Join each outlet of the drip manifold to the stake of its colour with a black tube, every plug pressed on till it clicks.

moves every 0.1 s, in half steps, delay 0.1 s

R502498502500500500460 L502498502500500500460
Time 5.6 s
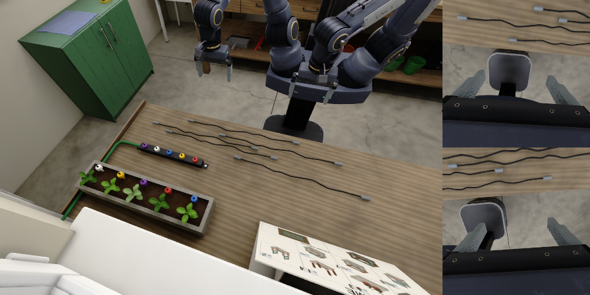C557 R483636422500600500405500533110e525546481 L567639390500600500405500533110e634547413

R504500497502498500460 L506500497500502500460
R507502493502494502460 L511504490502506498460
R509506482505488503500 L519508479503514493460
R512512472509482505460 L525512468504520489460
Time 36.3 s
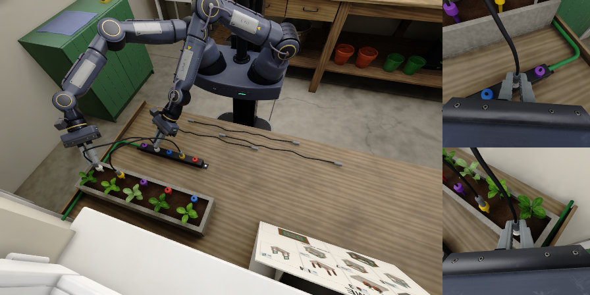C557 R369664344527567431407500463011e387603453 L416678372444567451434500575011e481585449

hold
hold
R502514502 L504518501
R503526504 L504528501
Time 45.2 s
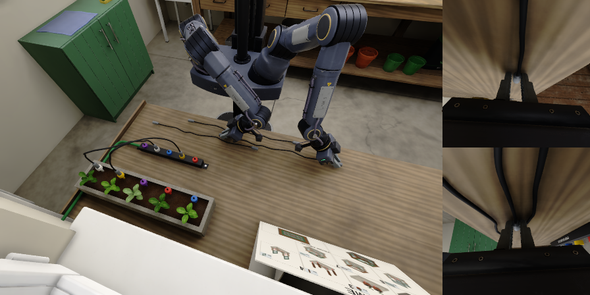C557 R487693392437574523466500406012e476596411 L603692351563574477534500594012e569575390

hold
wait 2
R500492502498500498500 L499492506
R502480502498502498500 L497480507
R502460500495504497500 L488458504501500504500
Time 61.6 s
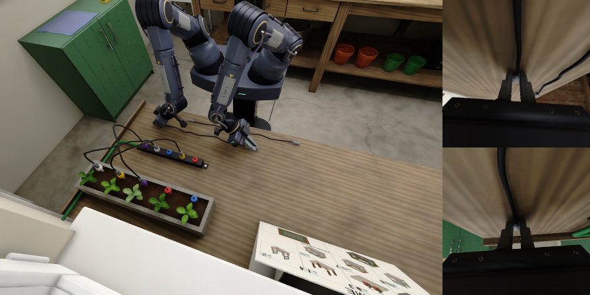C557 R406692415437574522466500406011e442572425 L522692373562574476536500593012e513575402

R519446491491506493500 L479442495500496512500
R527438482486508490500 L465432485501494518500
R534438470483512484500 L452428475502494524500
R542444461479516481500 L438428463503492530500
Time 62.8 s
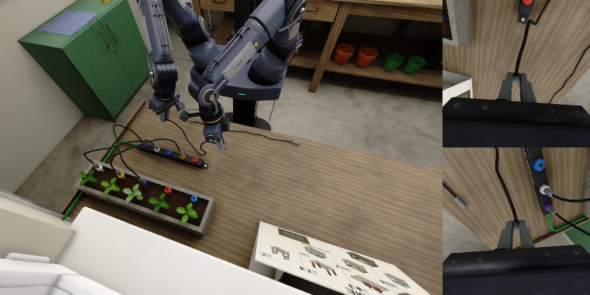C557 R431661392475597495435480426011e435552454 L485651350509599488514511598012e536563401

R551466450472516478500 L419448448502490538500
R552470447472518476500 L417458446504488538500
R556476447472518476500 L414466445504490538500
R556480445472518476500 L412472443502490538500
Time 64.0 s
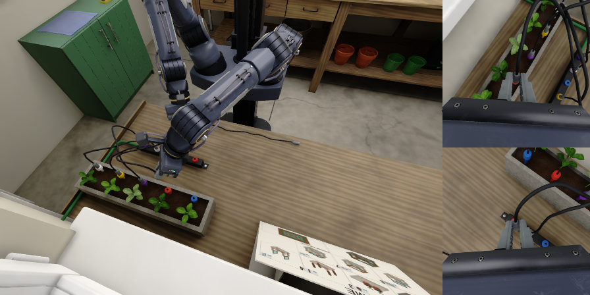C557 R459657361511581443406490469011e441554447 L440642319440579487485504599012e530590384

R501572484475514480500 L500572502504494524500
R500562488481512485500 L500566502503496518500
R499550492486510490500 L500552502500496512500
R499534496491506495500 L501534504
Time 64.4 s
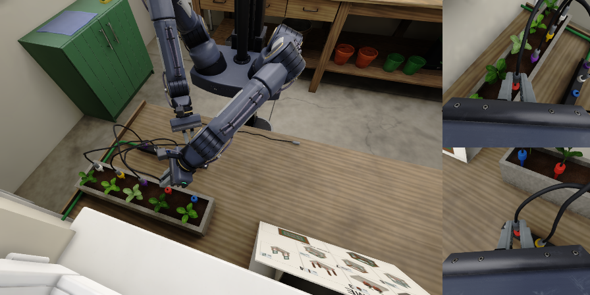C557 R459671358515570430402499479011e448561434 L440656319429569486481500598012e537596379

R502520500 L503520504
L501510504500500500500
R500502502
hold
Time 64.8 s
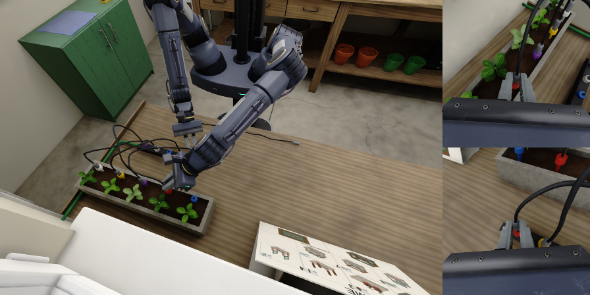C557 R459675357514568428402500480011e449564432 L440660319428568485480500598012e538597379

hold
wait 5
R498502502500500498500 L500502502
R498506502 L500506502500502502500
R498512502 L500510502
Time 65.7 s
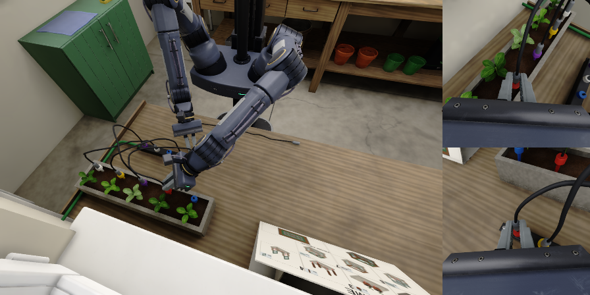C557 R459676357515568428402500481011e448564431 L440661319428568485480500598012e538598378

R500514502500498500500 L500512502
R500514502 L501514504
R500514502 L501514504
hold
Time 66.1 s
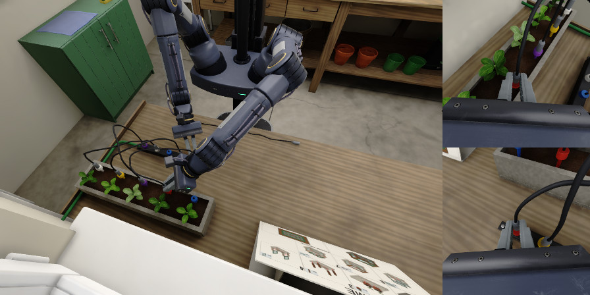C557 R459679357515568428402501480011e448566429 L440663319427567486481500598012e538600378

L500506502
L500506502
hold
R500508502 L500508502
R500514502 L500516502
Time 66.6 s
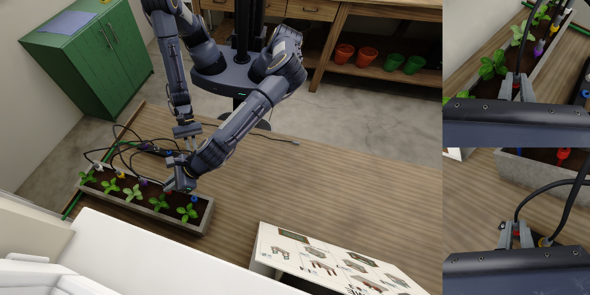C557 R459679357516567427402500480011e448567429 L440664319427567486481500598012e538600377

R499522504 L500528502
R499532504 L502542502
R499540504 L502552502
R499542506 L500552502
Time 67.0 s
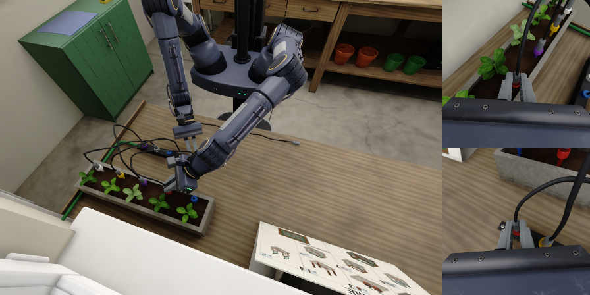C557 R459680357516565426402500480012e448569427 L440665319426565485480500598013e539603377

L502546502
R499532506 L502544502
R499528504 L500538502
R499518504 L500524502
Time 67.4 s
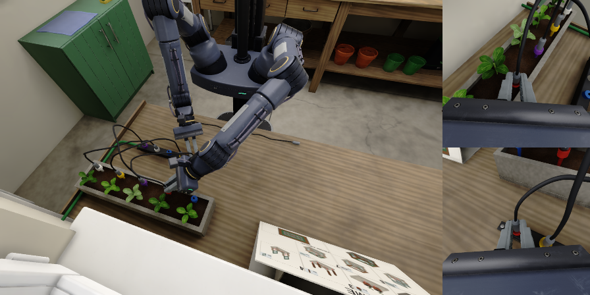C557 R459680357516564425402500480012e448569427 L440665319425564485480500598012e539603376

R499510504 L500510502
R499508504 L500506502
hold
hold
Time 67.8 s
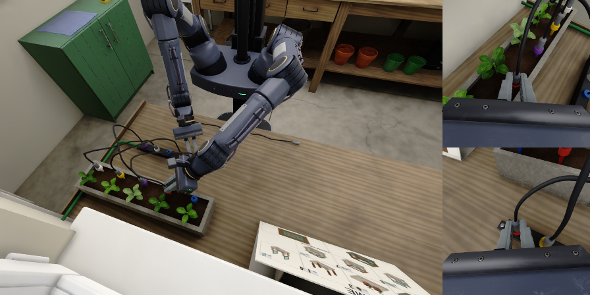C557 R459680357516566427402501479012e448568428 L440665319426566486481500598012e539602377

hold
hold
R498508502502500502512 L500506502500500498512
hold
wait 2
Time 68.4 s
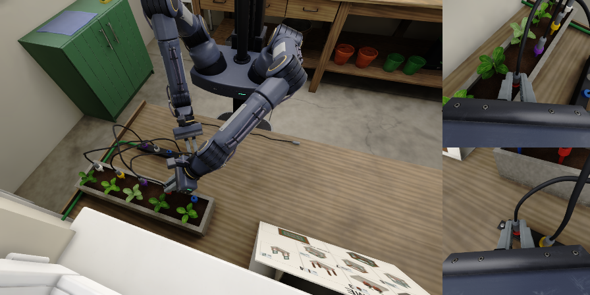C557 R459681357516566427402500479013e448568427 L440665319426566486481500598013e538601377

hold
hold
hold
hold
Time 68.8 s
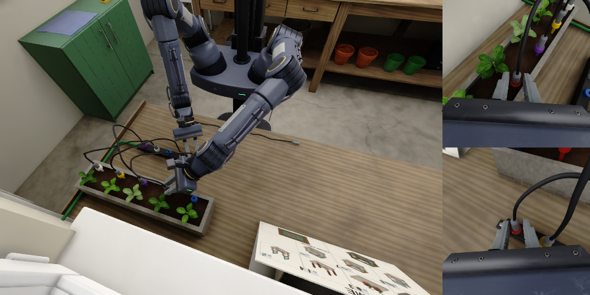C557 R459682357515567428402500480024e448568427 L440666319427567486481500598024e538601377

hold
R500494510 L509494503
R499488518 L519486505500500498500
R496480529502498502500 L535472507499500496500
R493476535507496505500 L546460511499502492500
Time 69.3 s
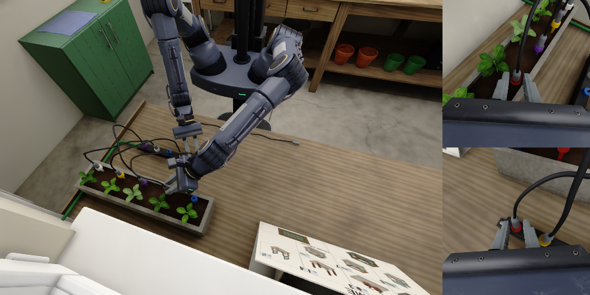C557 R458680360515567428402500479024e447566430 L442664319428567486481500598024e541598378

R490472542512492510500 L563444512500504486500
R492472542516490514500 L569432516499506478500
R494476537521486519500 L575422515498506472500
R493480535524484523500 L577416516499508468500
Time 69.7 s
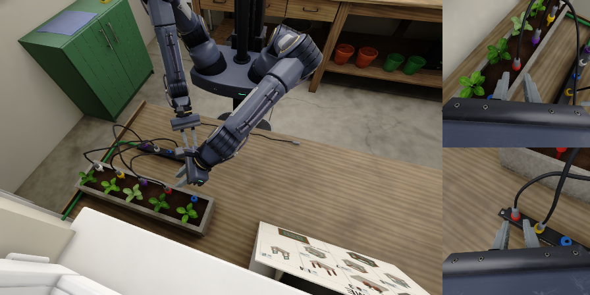C557 R457675368514575436404494473024e446558439 L456652322436576487484503599024e547583384

R493484533526482522500 L577416516499508468500
R495488535526482522500 L579416516499508466500
R494492539526482524500 L584426521498508464500
R496498541526482524500 L587444527498508464500
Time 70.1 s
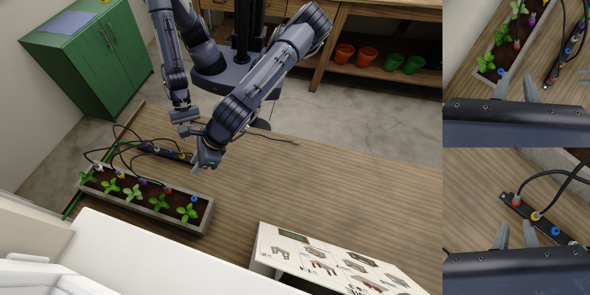C557 R455672375507587451410485459024e444554446 L472635325454588489490507599024e549570392

R498502541526482522500 L591468536499508466500
R498504541526482522500 L592492544499508466500
R497504543526482522500 L597512554499510466500
R497506543526484522500 L600526559499510466500
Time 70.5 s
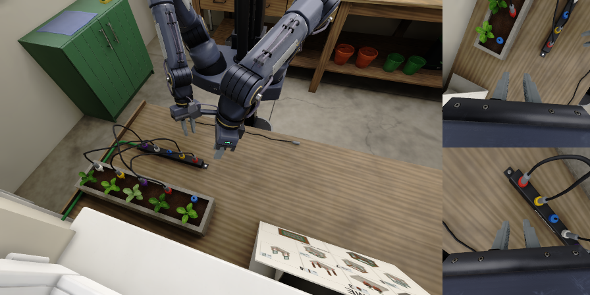C557 R454672383497595469420479444024e445553447 L491630333477597490498509600024e555561401

R497506543526484522500 L605532563499508466500
R497504543526482524500 L605532561499508466500
R495502543526482524500 L602532559499508466500
R495504543526482524500 L603536561498508464500
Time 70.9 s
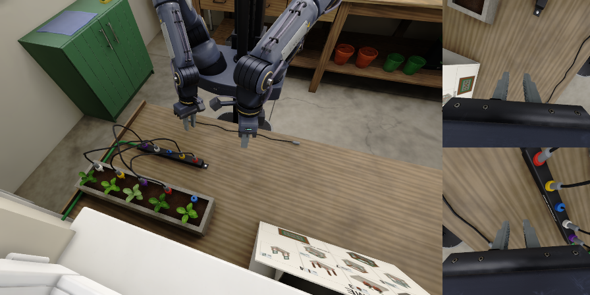C557 R453673391485597483429478433024e448553446 L509636344497599490505510599024e560556408

R494504541526482522500 L598540560498508464500
R494502541526482522500 L594546556499508466500
R494500541526482522500 L589554553497508466500
R494500541526482524500 L587562551499508466500
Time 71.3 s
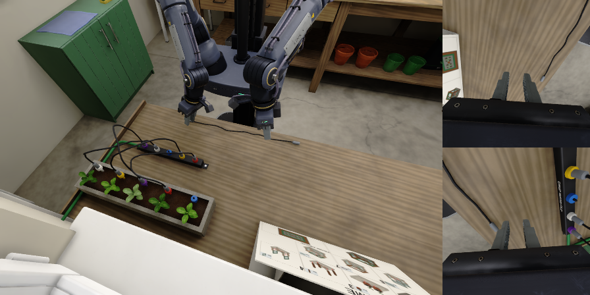C557 R452674400468595500445481419024e454555442 L532646358524597488514508599024e564551416

R494502541526484524500 L585564550499508466500
R494500539526484522500 L582564548499508468500e491508483
R494500541526482522500 L585566550497508466500
R494500541526482522500 L583566550497508466500
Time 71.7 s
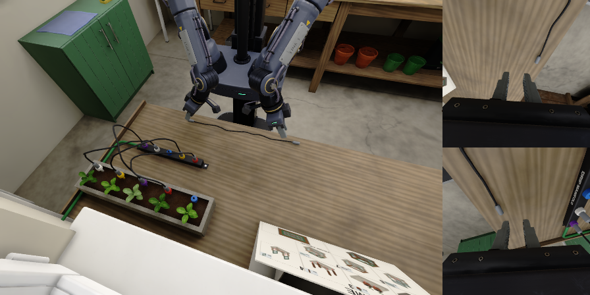C557 R450674408452587512458489410024e461557439 L550660368545588486522505597024e562552414

R496510537523484521500 L574568545497508470500
R497518531519488517500 L560568537498506476500
R497526521514490512500 L545562527499504482500
R496532515509494509500 L531556519500502486500
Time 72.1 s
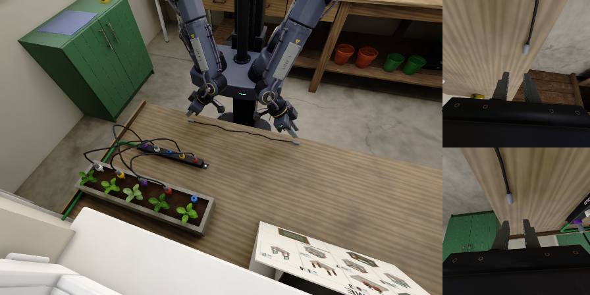C557 R450676415438577518469498405024e468562433 L564674376561577482527501596024e554559404

R497530509505498503500 L514540510
R499524506 L503528506
R501514504
L500504502
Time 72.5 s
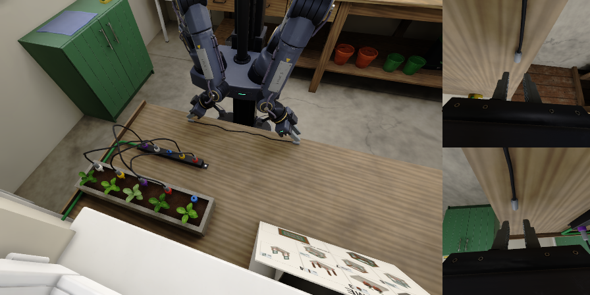C557 R449682416436574520471500404024e471566429 L567682378564574481528500596024e550564398

hold
hold
R498512500 L498510502500502500500
R498526500500502500500 L498524502500504500500
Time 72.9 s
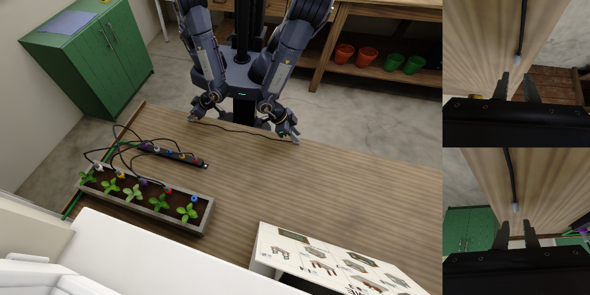C557 R449683416436575520471500404024e471567429 L567683378564575481528500596024e549564397

R498538500 L498536500500506500500
R500542500500502500500 L498540502
R500536502 L498534502
R500524502 L498524502
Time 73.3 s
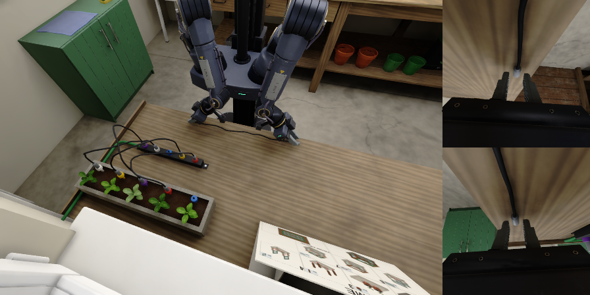C557 R449692416436574521469501405024e474573424 L567691378564574480531500595024e545571392

R500510502498500500500
L500502502
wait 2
R500504502500500500476 L500502502500500500476
hold
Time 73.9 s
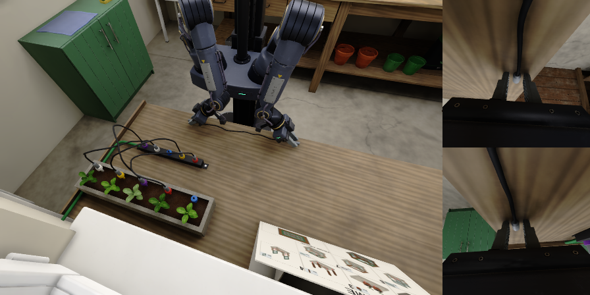C557 R449693416436574521469500405024e475574423 L567693378564574479531500595024e544572391

hold
hold
hold
hold
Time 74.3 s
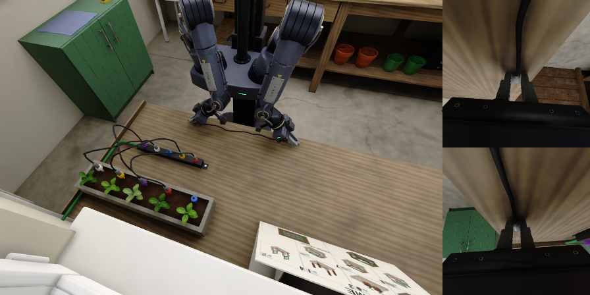C557 R449693416436574521469500405012e475574423 L567693378564574479531500595012e544572391

hold
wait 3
R500492498497500496500 L498492500
R502480498495502497500 L496478501500500502500
R504462499495504495500 L490456502501500504500
